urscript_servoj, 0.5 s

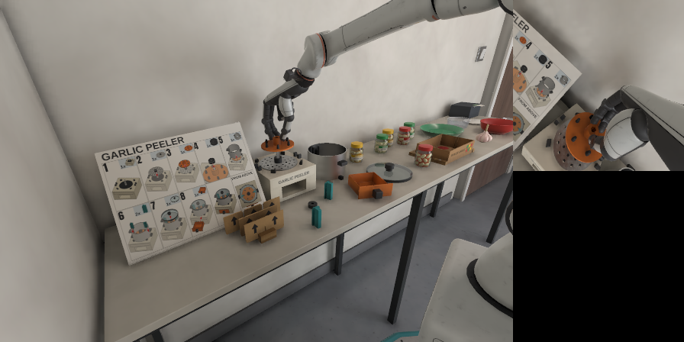R joints 10 11 94 -2 43 -22, 708 -66 205, 3 3 -100, 100 -6 3, 16, tips 21 49 176, 34 90 178, 9 83 177, -14 61 80, -31 60 72. Torso joints 401. Base. Camera 172 574 463, 65 -63 -42, -72 -69 -8
servoj([0.1698, 0.1904, 1.6455, -0.0384, 0.7423, -0.3828])
rq_move(225)
set_thumb([0.021, 0.049, 0.176])
set_index([0.034, 0.090, 0.178])
set_middle([0.009, 0.083, 0.177])
set_ring([-0.014, 0.061, 0.080])
set_little([-0.031, 0.060, 0.072])
set_torso([0.401])
set_base([0.000, 0.000, 0.0000])

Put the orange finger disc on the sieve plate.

servoj([0.1706, 0.2012, 1.6980, -0.0055, 0.6607, -0.3552])
rq_move(252)
set_thumb([0.026, 0.062, 0.172])
set_index([0.031, 0.074, 0.173])
set_middle([0.008, 0.079, 0.175])
set_ring([-0.014, 0.061, 0.079])
set_little([-0.031, 0.059, 0.072])
set_base([0.000, 0.000, 0.0001])
